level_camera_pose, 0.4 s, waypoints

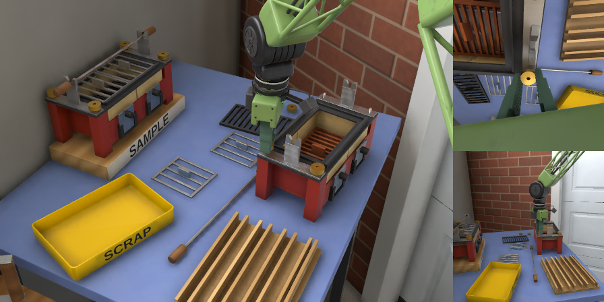R 88 666 891, 0 100 0, -27 0 -96, 24. Base. Camera 797, 1 60 80, 100 -1 0
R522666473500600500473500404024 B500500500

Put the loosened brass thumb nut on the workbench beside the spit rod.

R522666473500600500501500400000
